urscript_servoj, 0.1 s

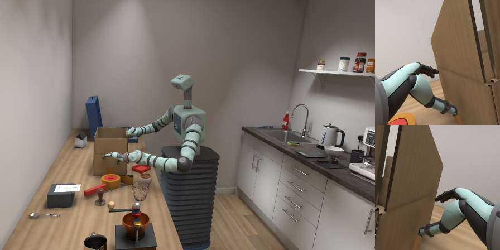R joints 23 52 -33 112 12 -28 92, 535 -168 117, 44 61 -66, 86 -9 49, 75, tips 17 -4 104, 21 78 107, 4 90 105. L joints 28 53 -35 106 22 -21 79, 553 164 115, 39 -63 -67, -87 -2 -49, 81, tips 15 10 102, 23 -88 105, 3 -90 105. Torso joints 267. Base. Camera 635 1809 733, -31 -92 -21, -95 30 9
servoj([0.4034, 0.9129, -0.5788, 1.9544, 0.2073, -0.4803, 1.6047]) # right
rq_move(17) # right
set_thumb([0.017, -0.004, 0.104]) # right
set_index([0.021, 0.078, 0.107]) # right
set_middle([0.004, 0.090, 0.105]) # right
servoj([0.4834, 0.9182, -0.6170, 1.8488, 0.3926, -0.3613, 1.3837]) # left
rq_move(0) # left
set_thumb([0.015, 0.010, 0.102]) # left
set_index([0.023, -0.088, 0.105]) # left
set_middle([0.003, -0.090, 0.105]) # left
set_torso([0.267])
set_base([0.000, 0.000, 0.0000])

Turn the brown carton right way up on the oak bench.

servoj([0.4000, 0.9223, -0.5752, 1.9548, 0.2093, -0.4715, 1.6027]) # right
rq_move(0) # right
set_thumb([0.015, -0.010, 0.104]) # right
set_index([0.018, 0.086, 0.106]) # right
servoj([0.4826, 0.9287, -0.6177, 1.8475, 0.3965, -0.3510, 1.3811]) # left
set_thumb([0.014, 0.010, 0.103]) # left
set_index([0.019, -0.090, 0.104]) # left
set_middle([0.003, -0.089, 0.105]) # left
set_base([0.000, 0.000, 0.0001])
